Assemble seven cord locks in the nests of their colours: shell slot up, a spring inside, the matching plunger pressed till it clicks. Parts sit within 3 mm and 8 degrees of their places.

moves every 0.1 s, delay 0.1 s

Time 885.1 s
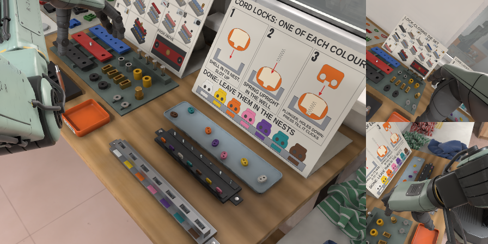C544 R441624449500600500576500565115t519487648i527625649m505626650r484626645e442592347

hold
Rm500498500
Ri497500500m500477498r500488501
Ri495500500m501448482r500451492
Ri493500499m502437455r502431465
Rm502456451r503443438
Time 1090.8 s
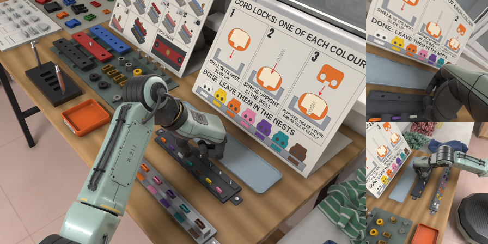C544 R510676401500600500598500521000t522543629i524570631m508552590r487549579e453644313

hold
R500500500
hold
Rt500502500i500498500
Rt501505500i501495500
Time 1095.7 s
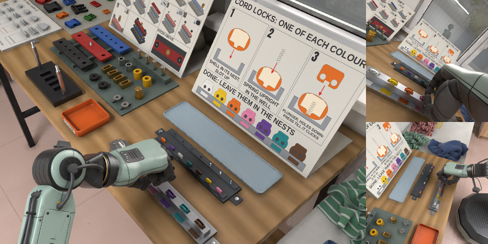C544 R484671379526595517580469552000t522547629i525564631m509552583r487549573e436658271

R500500500497500505500
R502500501494500509500
R503501502493500511500
R503501502492500512500
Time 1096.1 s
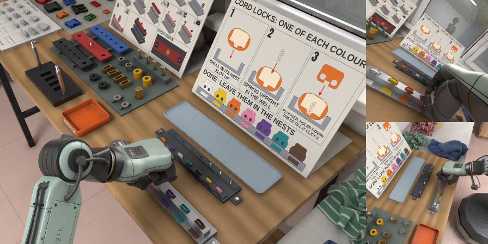C544 R484671379517598511582480553000t522547629i525564631m509552583r487549573e437658275

R503501502492500512500
R503501502493500511500
R502502501
R500502501499500502500
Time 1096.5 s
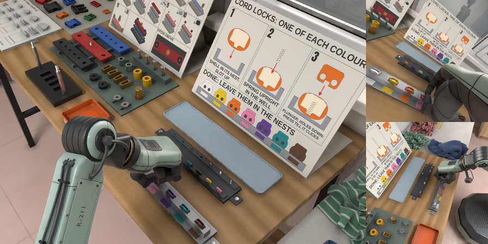C544 R485672379501600501584499554000t522547629i525564631m509552583r487550573e440656285

hold
Ri501497498
hold
hold
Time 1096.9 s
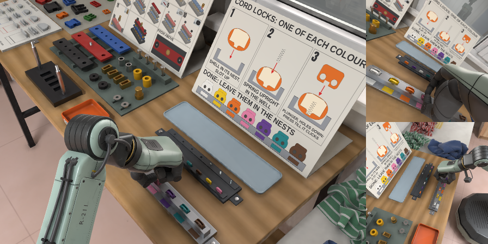C544 R484672379500600500584500554000t522547629i525564631m509552583r487550573e441656286

hold
hold
R501500499
hold
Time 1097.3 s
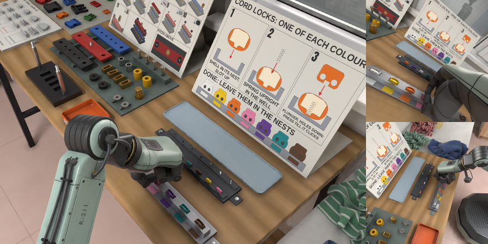C544 R484672379500600500584500554000t522547629i525564631m508552583r487550573e441656286

hold
hold
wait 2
R500500500499500500500
hold
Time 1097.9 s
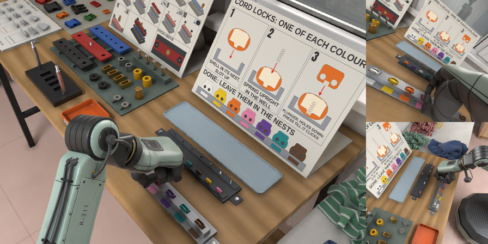C544 R485672379500600500584500554000t522547629i525564631m508552583r487550573e441656286

hold
hold
hold
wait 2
R501500499
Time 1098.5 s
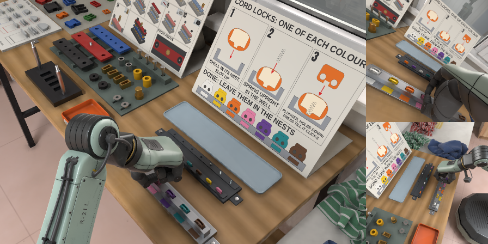C544 R485672379500600500584500554000t522547629i525564631m508552583r487550573e441656286

hold
hold
hold
R499500501
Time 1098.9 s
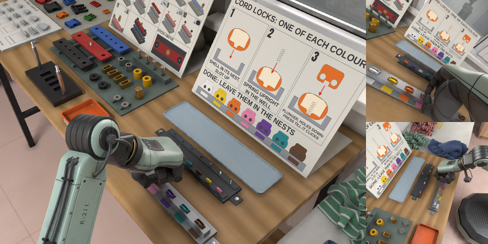C544 R485672379500600500584500554000t522547629i525564631m508552583r487550573e441656286

hold
R499500501
hold
hold
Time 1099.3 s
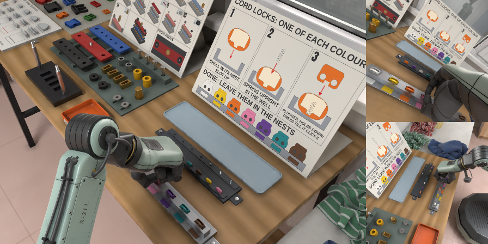C544 R484672379500600500584500554000t522547629i525564631m508552583r487550573e441656286

hold
Rt500501499i500499499
Rt501500500i500499500
Rt500499500i500501500
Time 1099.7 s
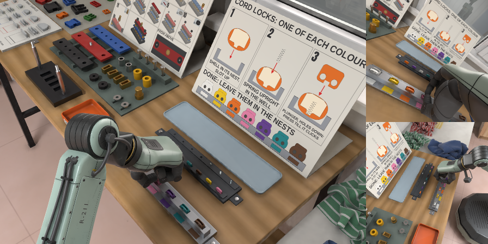C544 R484672379500600500584500554000t522547629i525564631m508552583r487550573e441656286

Rt500497500i500504500m500500502r500500502
Rt500496500i499506500m500500504r500499504
Rt500497500m499500505r500499505
Rm499500504
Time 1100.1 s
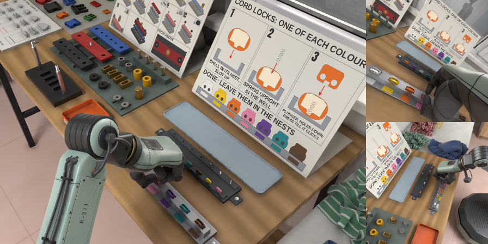C544 R484672379500600500584500554000t522544629i525569631m508552586r487549576e441656286

Rr500500502
Rm500500502
Rr500500501
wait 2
R505496503500502500500
R512493506500504500500
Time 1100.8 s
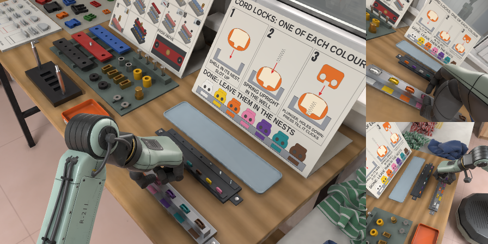C544 R484672379500600500584500554000t522543629i524570631m508552589r487548579e441656286

R524496512500508500500
R534502516500512500500
R541504520500514499500
R543504521500514499500
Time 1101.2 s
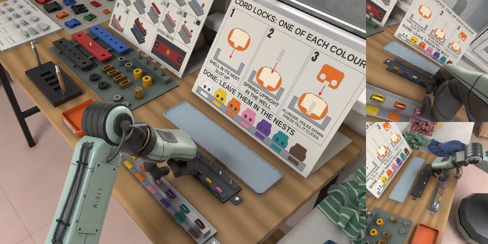C544 R494671384499600499590501544000t522543629i524570631m508552589r487548579e445653295

R541504520501513499500
R536504517501512499500
R525506512501509499500
R513507507501505499500
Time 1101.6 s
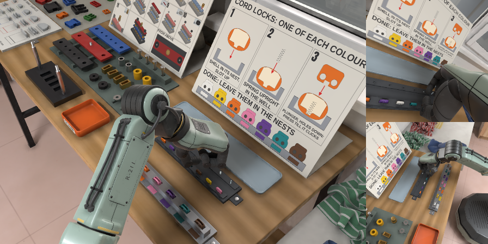C544 R512673392500600500597501525000t522543629i524570631m508552589r487548579e453647307

R505505502
hold
R500501500
hold
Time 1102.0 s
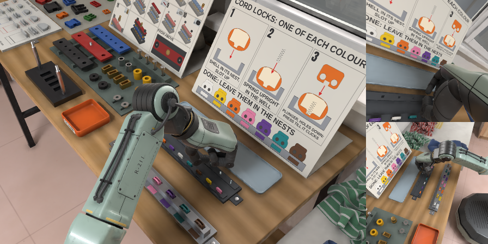C544 R515675394500600500598500521000t522543629i524570631m508552589r487548579e454646309

R500501500
R500505500
R500509500
R500507500
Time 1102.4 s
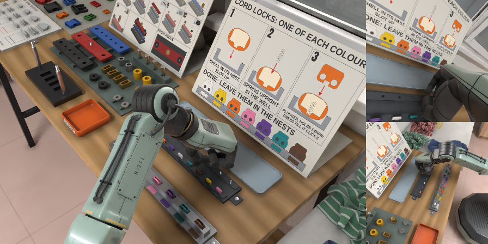C544 R515676394500600500598500521000t522543629i524570631m508552589r487548579e454646309

R500502500500500500500
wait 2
Rt500502500i500498500
Rt500505500i500494500
hold
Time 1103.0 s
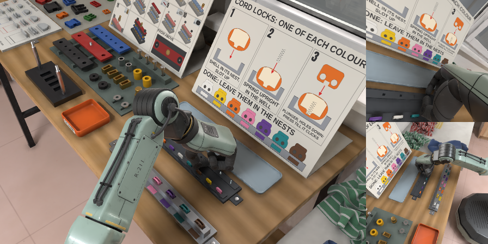C544 R515678394500600500598500521000t522544629i524569631m508552589r487548579e454647308

Rt500504500i501494500
Rt500499500i500499499
Rt500501499i500497498m500500498r500500499
Rt500502498m500500497r500500497
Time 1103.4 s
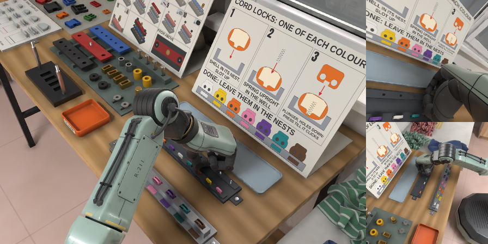C544 R515678394500600500598500521000t522547629i525564631m508552589r487548579e454647308

Rm500500496r500500496
Rm500500496
Rm500500497r500501497
Ri501497499m500500498
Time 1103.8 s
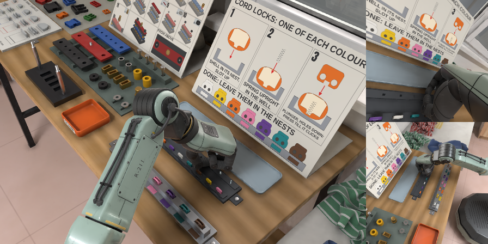C544 R515678394500600500598500521000t522547628i525564631m508552585r487549575e454647308

Rm500500498
hold
R501499499
hold
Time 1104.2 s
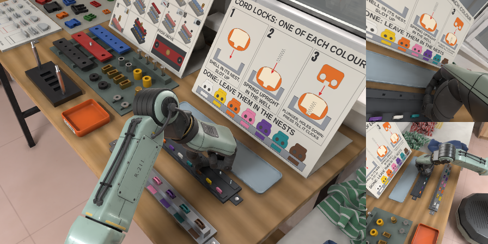C544 R515678394500600500598500521000t522547628i526564631m508552582r487550574e454647308

R501499499
hold
hold
hold
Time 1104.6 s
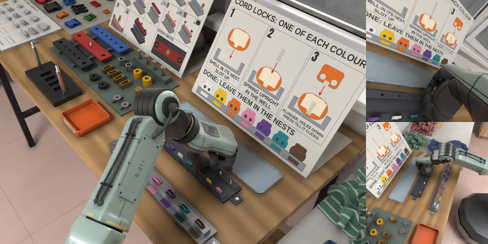C544 R516678394500600500598500521000t522547628i526564631m508552582r487550574e454647308

R499499500
R499497500
R500495500
R500492500
R498489499500499500500
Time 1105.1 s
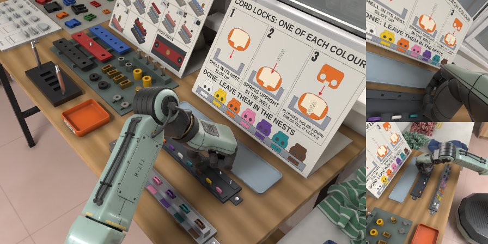C544 R516677394500600500598500521000t522547628i526564631m508552582r487550574e454647308

R495486495500498498500
R485488485501494495500
R475491475502489491500
R469493469504487489500
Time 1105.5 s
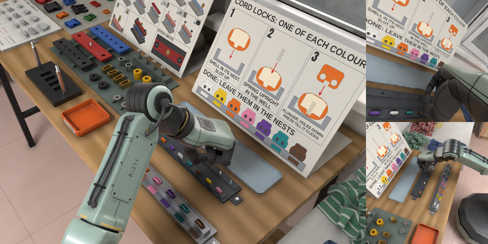C544 R513671391504600501597496526000t522547628i526564631m508552582r487550574e452648305

R467492466504486489500
R468493466504487490500
R469495468505487490500
R476499475504490492500
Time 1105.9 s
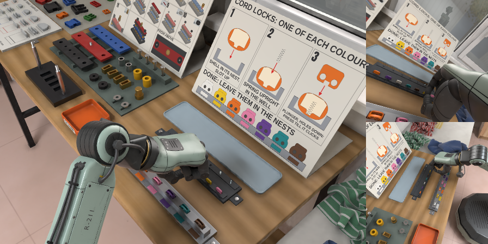C544 R501668379518598508589480542000t522547628i526564631m508552582r487550574e440657282

R485504484503494496500
R493506493501497499500
hold
R500501500500499500500
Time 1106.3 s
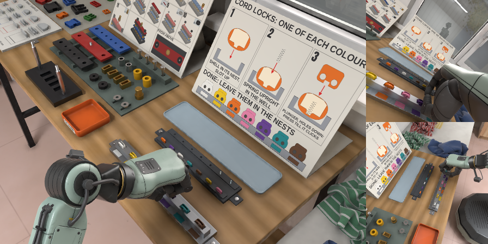C544 R493668370526595517580469551000t522547628i526564631m508552582r487550574e435658266

hold
hold
R500502500
R500504501
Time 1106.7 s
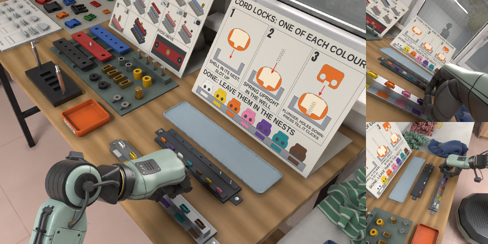C544 R493668370526595517580469552000t522547628i526564631m508552582r487550574e435658265

R500505501
R499505500
hold
R499501499
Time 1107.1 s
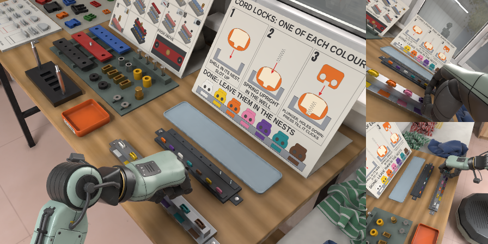C544 R492670370526595517580469552000t522547628i526564631m508552582r487550574e435658265

R499501499
hold
R499501499
R499500499499500501500
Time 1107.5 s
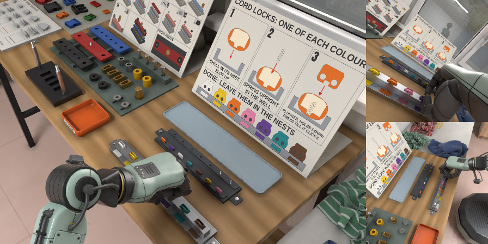C544 R492671370526595517580469552000t522547628i526564631m508552582r487550574e435658264

R501500500497500505500
R503500502494501509500
R503501502492500511500
R502501502492500512500
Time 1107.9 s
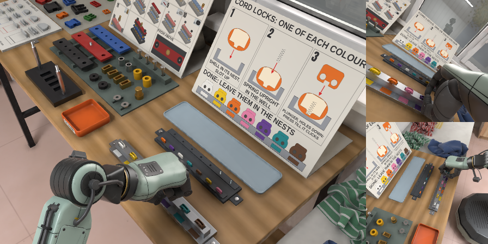C544 R492671370519597512582477552000t522547628i526564631m508552582r487550574e436658268

R503501502493500512500
R503501502493500510500t501502499
R502502501495500506500
R500502501t500503499
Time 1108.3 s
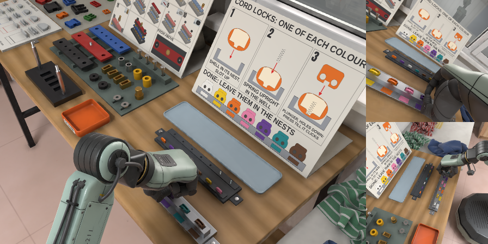C544 R492672370502600501584497554000t522547628i526564631m508552582r487550574e441657279

hold
hold
hold
hold
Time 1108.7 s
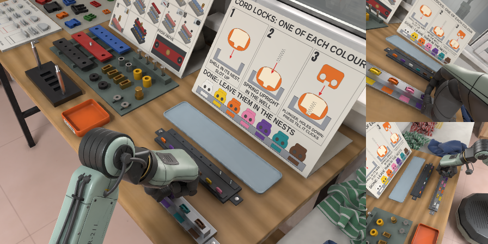C544 R492672370500600500584500554000t522547629i526564631m508552582r487550574e441657280

hold
hold
Rt501502499i500499499
Rt500501500i500499500
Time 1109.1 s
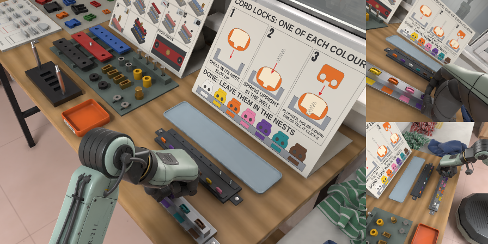C544 R492672370501600500584500554000t522547629i526563631m508552582r487550574e441657280

Rt500499500i500501500
Rt500496500i499505500m500500503r500499502
Rt500495500i499506500m500500504r500499503
Rm500500504r500499503
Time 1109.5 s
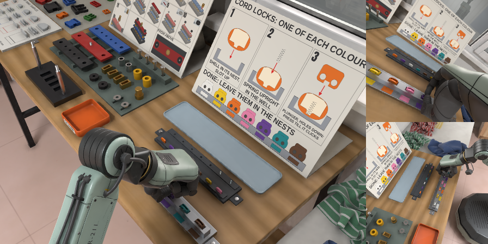C544 R492672370501600500584500554000t522546629i525565631m508552583r487549574e441657280

Rt500499500m500500503r500500503
Rm500500503
Rt500501500r500500502
hold
Rr500500501
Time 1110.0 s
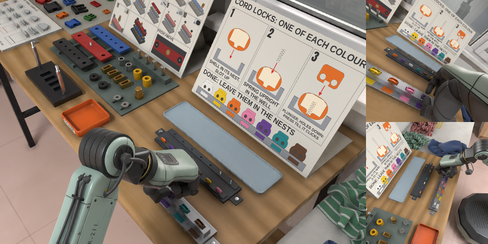C544 R492672370501600500584500554000t522543629i525570631m508552589r487548579e441657280

Rm500500501
hold
R503498500499499501500
R508493502497497501500
R516489506493492501500
R528490511487486502500
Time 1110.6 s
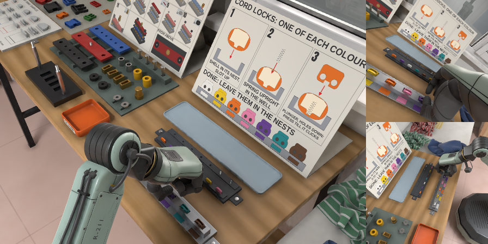C544 R495671371500600496582502557000t522543629i525570631m508552590r487548579e442656283

R538492514483482501500
R540492514483480500500
R535493512485481500500
R525495509489486499500
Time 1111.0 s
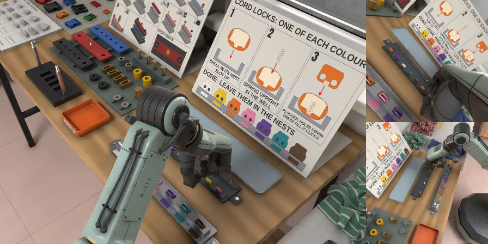C544 R511667375502596473564520575000t522543629i525570631m508552590r487548579e455650300

R515498505493491498500
R506499502
hold
hold
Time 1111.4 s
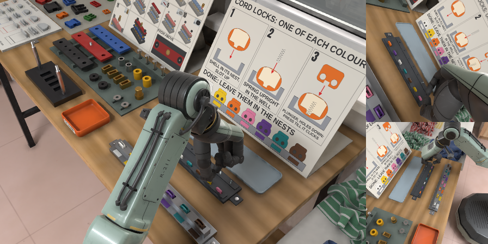C544 R517666377507593464555526579000t522543629i525570631m508552590r487548579e461645307

hold
R502502503503507500500
R504503506507515501500
R505505509510521501500
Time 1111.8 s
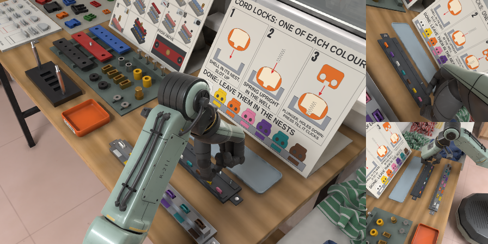C544 R517666378504594467561524576000t522543629i525570631m508552590r487548579e461645307

R505508510511524499500
R505509510512526498500
R505509510512526497500
R505509510512525496500
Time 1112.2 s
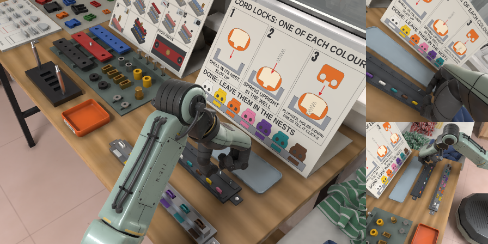C544 R519669382496598481582514555000t522543629i525570631m508552590r487548579e459646306

R504509511512524495500
R502510508508518496500
R501511504505511497500
R500507502
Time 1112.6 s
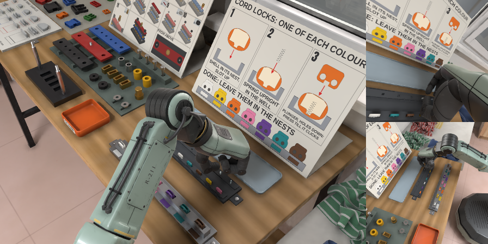C544 R521674388499600499597501524000t522543629i525570631m508552590r487548579e456647306

hold
hold
R501505500
R501510500
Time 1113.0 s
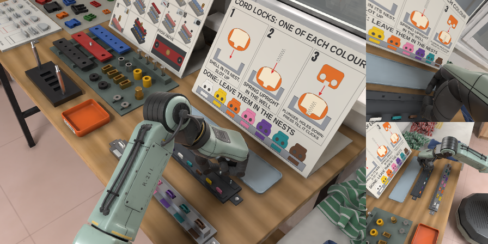C544 R521676388500600500598500522000t522543629i525570631m508552590r487548579e455648305

R500507500
hold
hold
R500500499
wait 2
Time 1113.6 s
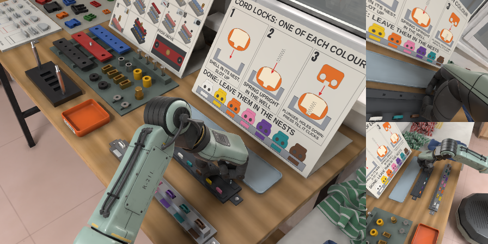C544 R521678388500600500598500522000t522543629i525570631m508552590r487548579e455648304

Rt500503500i500496500
Rt500505500i500494500
hold
Rt500504500i500496499
Rt500500499i500498499
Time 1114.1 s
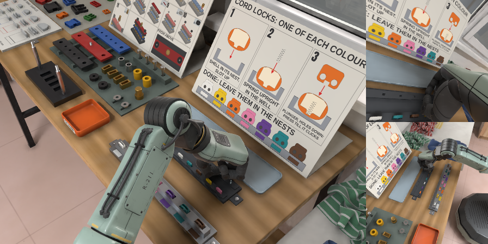C544 R521678388500600500598500522000t522547629i525565631m508552590r487548579e455648304

Rt501501499i501497498m500500497r500500498
Rm500500496r500500496
Rm500500496
Rt500502499m500500497r500500497
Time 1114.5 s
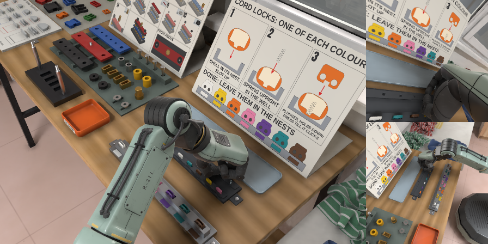C544 R521678388500600500598500522000t522547629i525564631m508552587r487549577e455648304

Ri500497499m500500497r500501498
Rr500501498
hold
hold
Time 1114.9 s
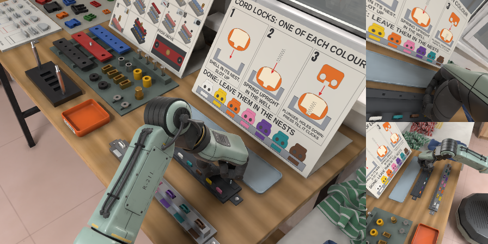C544 R521678388500600500598500522000t522547629i525564631m508552583r487549574e455648304

R501499499
hold
hold
hold
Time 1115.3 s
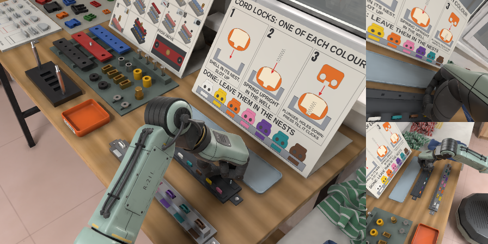C544 R521678388500600500598500522000t522547629i525563631m508552583r487550573e455648304

R500498500
R500497500
R500495500
R499493500
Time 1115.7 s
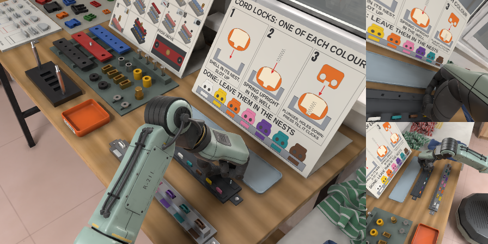C544 R521677388500600500598500522000t522547629i525563631m508552583r487550573e455648304

R497488501500500499500
R493486501500499498500
R479488501501495496500
R463492501502492493500
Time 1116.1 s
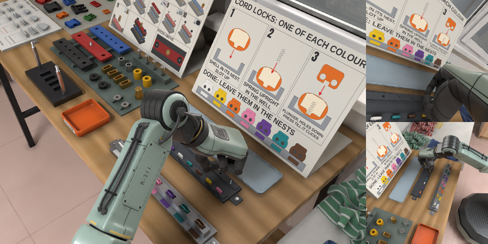C544 R520673388501600500598499522000t522547629i525563631m508552583r487550573e455648305

R452494501502490491500
R448494501503489491500
R447495501504488491500
R448495501504488491500
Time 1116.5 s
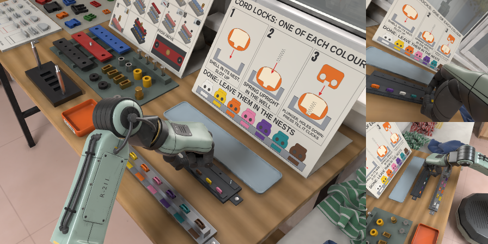C544 R501669389513599505592486536000t522547629i525563631m508552583r487550573e444653296

R451495501504489492500
R457497501504490494500
R469502501503493496500
R483505501502496498500
